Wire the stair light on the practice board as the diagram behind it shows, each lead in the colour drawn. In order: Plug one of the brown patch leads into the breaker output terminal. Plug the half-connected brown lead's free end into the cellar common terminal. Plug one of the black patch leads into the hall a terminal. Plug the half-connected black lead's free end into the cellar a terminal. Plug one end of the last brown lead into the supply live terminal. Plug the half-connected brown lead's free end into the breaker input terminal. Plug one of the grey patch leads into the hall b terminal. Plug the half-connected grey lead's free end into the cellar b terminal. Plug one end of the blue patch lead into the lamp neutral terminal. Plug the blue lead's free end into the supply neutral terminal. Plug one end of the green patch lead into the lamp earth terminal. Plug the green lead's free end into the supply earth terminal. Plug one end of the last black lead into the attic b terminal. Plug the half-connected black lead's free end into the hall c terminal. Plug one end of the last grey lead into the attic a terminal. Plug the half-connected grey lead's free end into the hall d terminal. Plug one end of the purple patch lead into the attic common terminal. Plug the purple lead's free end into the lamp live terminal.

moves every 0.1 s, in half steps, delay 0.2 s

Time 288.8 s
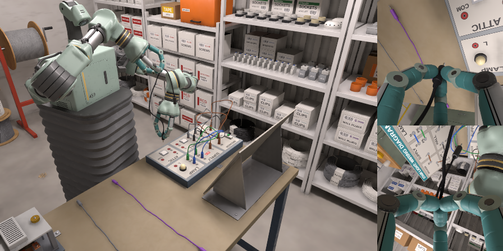C530 R476589497571570508484505599000t500491634i507504634m494504634e408572432 L474663508477592469551539577007t500510645i511494646m489494646e499637587

R493592530502478510500 L507540602508482498500
R495616514502478508500 L504564588508484498500
R494632496500480508500 L503582564508486498500
R491632482500482506500 L500588544506490498500
R489622471500484506500 L499584522504494498500
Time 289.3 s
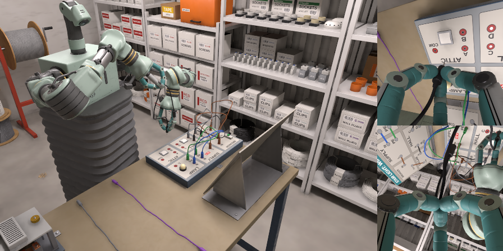C530 R476610504564574521467502594000t500491634i507504634m494504634e414585431 L476672532483594471540533585007t500510645i510494646m489494646e497640612

R488606467502488504500 L498576510
R491576474500492504500 L498554502
R493546488 L498536502
L498516502
R498504502 L498506502
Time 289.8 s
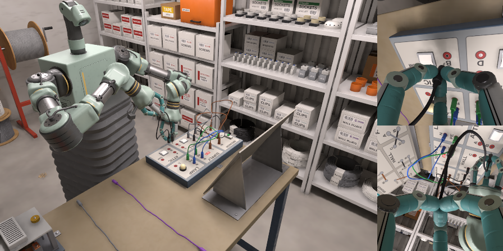C530 R474635499558577527457500590000t500491634i507504634m494504634e408607423 L476689537485595473537531587007t500510645i510494646m489494646e491649621

hold
hold
R498498500
hold
hold
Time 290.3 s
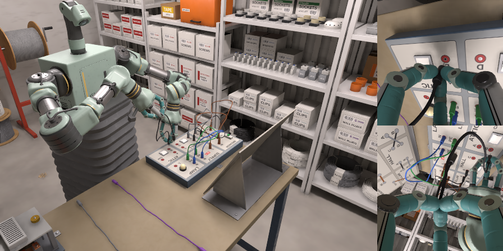C530 R474636499558577527457500590000t500491634i507504634m494504634e408609423 L476691537485595473537531587007t500510645i510494646m489494646e490650621

hold
L498496498
Li475512483m526510483
hold
hold
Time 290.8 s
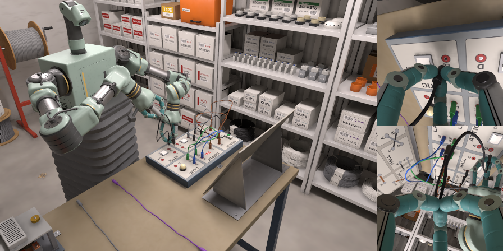C530 R474636499558577527457500590000t500491634i507504634m494504634e408609423 L476690537485595473537531587007t500510645i510494646m489494646e490650621

hold
hold
hold
hold
Lt500484491i474511482
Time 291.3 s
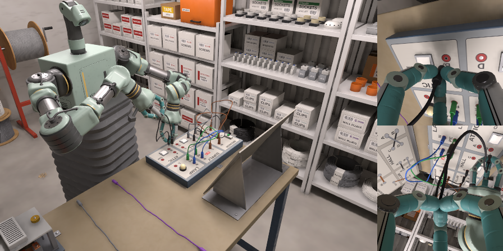C530 R474636499558577527457500590000t500491634i507504634m494504634e408609423 L476690536485595473537531587007t500509645i511494646m489494646e490650621

hold
hold
hold
hold
hold
